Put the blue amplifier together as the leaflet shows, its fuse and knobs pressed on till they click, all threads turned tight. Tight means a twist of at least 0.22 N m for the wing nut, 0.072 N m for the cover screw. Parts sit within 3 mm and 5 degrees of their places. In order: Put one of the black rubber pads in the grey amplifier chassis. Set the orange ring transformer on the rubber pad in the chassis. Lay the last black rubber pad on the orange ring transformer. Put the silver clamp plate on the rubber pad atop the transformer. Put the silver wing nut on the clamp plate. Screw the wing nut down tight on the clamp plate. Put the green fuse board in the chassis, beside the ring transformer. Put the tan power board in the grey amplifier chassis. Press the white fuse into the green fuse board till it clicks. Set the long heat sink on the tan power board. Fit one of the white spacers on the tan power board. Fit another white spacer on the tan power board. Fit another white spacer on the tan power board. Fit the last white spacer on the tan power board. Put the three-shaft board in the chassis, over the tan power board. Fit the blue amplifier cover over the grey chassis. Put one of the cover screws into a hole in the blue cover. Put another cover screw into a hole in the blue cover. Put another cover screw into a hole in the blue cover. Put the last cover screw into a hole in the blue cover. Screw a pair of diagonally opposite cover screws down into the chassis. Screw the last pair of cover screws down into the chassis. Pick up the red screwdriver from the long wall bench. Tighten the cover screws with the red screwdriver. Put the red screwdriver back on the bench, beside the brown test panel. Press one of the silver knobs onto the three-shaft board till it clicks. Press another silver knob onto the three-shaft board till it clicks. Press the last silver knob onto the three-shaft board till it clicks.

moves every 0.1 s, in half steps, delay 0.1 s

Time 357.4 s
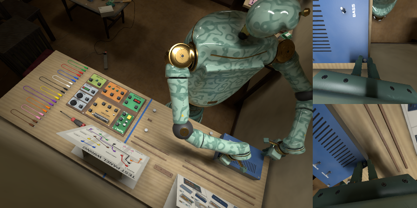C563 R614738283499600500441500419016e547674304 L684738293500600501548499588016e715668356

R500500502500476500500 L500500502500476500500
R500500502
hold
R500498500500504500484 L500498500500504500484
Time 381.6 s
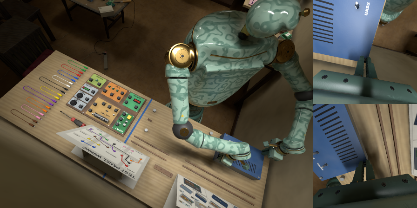C563 R614738283500600500431500428008e546674305 L684738293500600500559500581008e715668357

R500498500500610500500 L500498502500610500500
R500498500500610500500 L500498502500610500500
R500498500500610500500 L500498502500610500500
R500498500500610500500 L500498502500610500500
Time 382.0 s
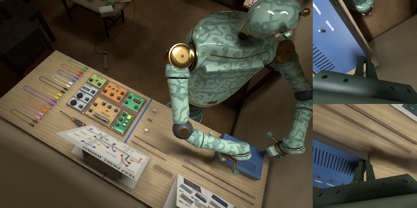C563 R614738283500600500400500501008e547675305 L684738293500600500599500512008e715669356

R498498500500610500500 L500498502500610500500
R498498500500610500500 L500498502500610500500
R498498500500610500500 L502498502500610500500
R498498500500610500500 L502498500498610500500
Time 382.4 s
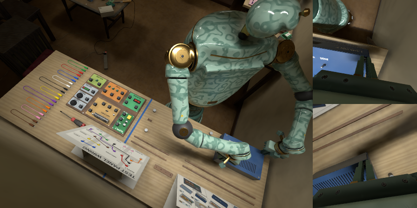C563 R614738283500600500433500574008e546675305 L684738293500600501576501436008e714669356

R498498500500610500500 L502498500498610500500
R498498502502610500500 L502498500498610500500
R498498502502610500500 L502498500500610498500
R500498502502610500500 L502498500500610498500
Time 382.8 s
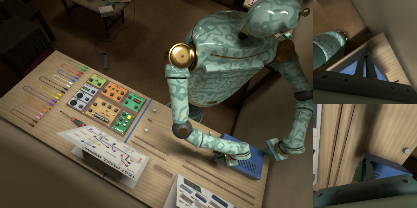C563 R614738283500600500508500600008e546676306 L684738293500600501505501400008e715669357

R500500502500610500500 L500498500498610500500
R500500500500610500500 L498498500498610502500
R500500500502612500500 L500498500500610500500
R500500500502612500500 L500498500500612500500
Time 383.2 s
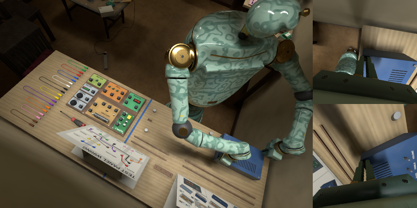C563 R614738283500600500578500563008e547676306 L684738293500600501431500428008e714669356

R500500502500610500500 L500498502498612500500
R498500502500610500500 L500500502498610502500
R500500502500604498500 L500500502500602500500
R498500500500566500500 L500500502500566500500
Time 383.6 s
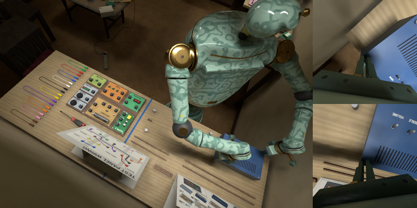C563 R614738283500600500599500486007e547677307 L684738292500600500400500501008e714669357

R498500500
L502500500500504500500
R498500500500500500500
R498500500500500500537 L502500500500500498511
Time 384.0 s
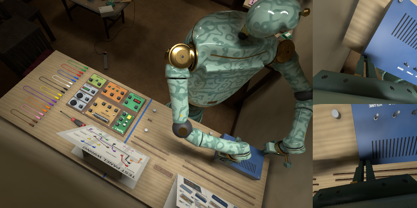C563 R614738283500600500594500467007e547677307 L684738293500600500402500521007e715669357

hold
hold
L498498502
hold
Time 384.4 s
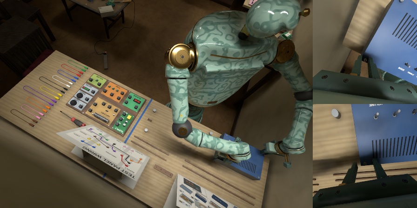C563 R614738283500600500594500467044e547677307 L684738293501600500402500520018e715669357

hold
R500494500 L500498500500498500500
R498474502500502500500 L500484500500490500500
R490456500500504500500e484490489 L500468502500478500500
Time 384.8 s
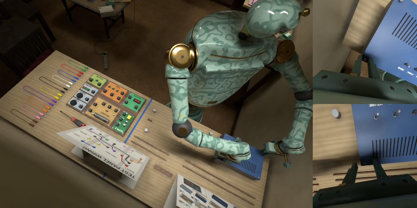C563 R614737283500600500594500467044e546677306 L684738293500600500402500519018e715668357

R458454499502512500500e453492488 L500470502500456500500
R423464497502518498500 L499480504500436500500
R401478495502520498500 L501486506500426500500
R393492496504522501500 L502488511502424500500
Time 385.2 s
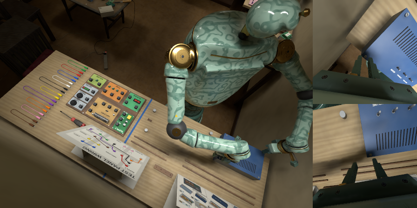C563 R603729283501600500591499458044e531675304 L685732293501600500402501482018e717666357

R391500496504522501500 L504488511502422500500
R391502496504522499500 L504490511500424500500
R391504496504522499500 L504492513500424500500
R391504496502522500500e409492535 L504494513500424500500
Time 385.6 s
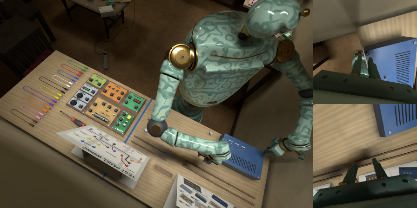C563 R580728282502600502583499444044e510673308 L686730295500600500427501432018e719664359

R393502496502522500500 L504494513500424500500
R393502496502522498500 L504494515500424500500
R393502496502522498500 L504494515500424500500
R393500496502522498500 L504496513502424500500
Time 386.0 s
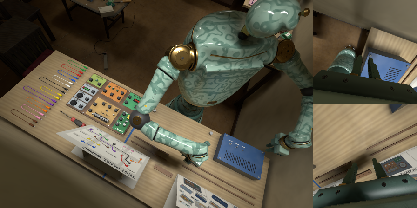C563 R557729281504600503572499431044e491669317 L686729298500600500475500403018e721662361

R401500495502520500500 L506496513502422500500
R412502495502518500500 L506496513500424500500
R430500496502514500500 L506496515500424500500
R450500497500510500500 L506498515500424500500
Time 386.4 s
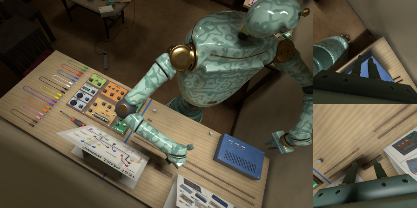C563 R537729280505600503562500421044e479663325 L687728301500600500532500405018e722660364

R474500500500506500500 L504498513500424500500
L506498513502424500500
L506498515502422500500
L504498515500424500500
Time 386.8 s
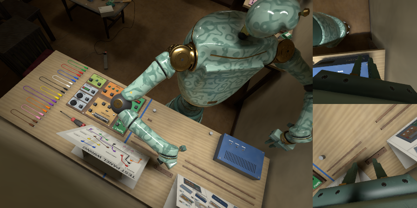C563 R532729280505600503559500419044e477662326 L689728304500600501578500438018e724659366

L504498515500424500500
L506498515500424500500
L506498513500424500500
L506498513500428500500
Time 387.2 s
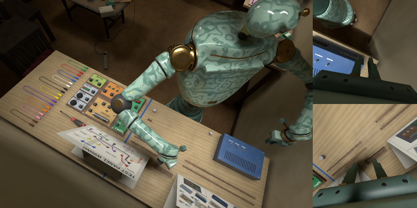C563 R532729280505600503559500419044e478662326 L689728307500600500599500490018e725657368

L503498509500454500500
hold
hold
hold
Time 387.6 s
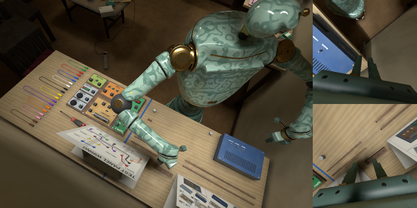C563 R532729280505600503559500419044e478662326 L690728308501600500599499517018e726657369

B499498498
B497493490
B493485479
L496498501500500500500 B490478468
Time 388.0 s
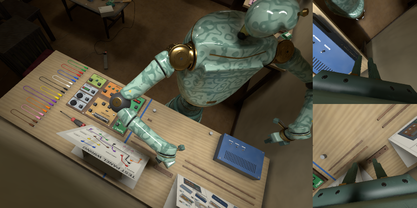C563 R526729283504600503556500417044e472662331 L685728306500600500599500514018e721657366

B486471458
B483466450
B481462444
B480459440
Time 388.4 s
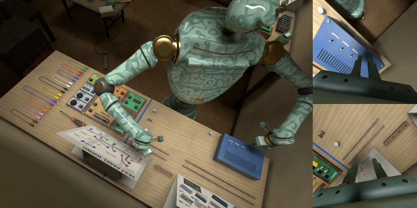C563 R496729298505600503544500410044e450662353 L656728299500600500600500499018e702657353

B479457438
B479457438
B480459440
B481463445
